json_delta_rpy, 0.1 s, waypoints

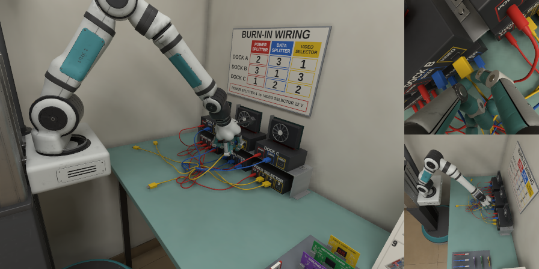R 649 -138 917, 53 5 -84, -84 9 -53, 39, tips 0 28 99, 9 -1 147, 16 22 108, -16 22 108, -8 -1 146. Base. Camera 16 -758 1305, 56 75 -36, 81 -58 6

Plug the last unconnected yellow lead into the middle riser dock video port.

{"arm": {"position": {"x": 2.8, "y": -0.2, "z": 0.2}, "rotation": {"roll": -0.4, "pitch": 0.1, "yaw": -0.1}, "grip": 0.24, "thumb": {"thumb_x": 0.0, "thumb_y": -0.5, "thumb_z": 0.3}, "index": {"index_x": -20.1, "index_y": 1.5, "index_z": -12.6}, "middle": {"middle_x": -0.1, "middle_y": 0.0, "middle_z": 0.0}, "ring": {"ring_x": -0.3, "ring_y": -0.2, "ring_z": 0.1}, "little": {"little_x": 19.6, "little_y": 0.6, "little_z": -12.6}}, "base": {"forward": 0.0, "left": 0.8, "turn_left": 0.0}}
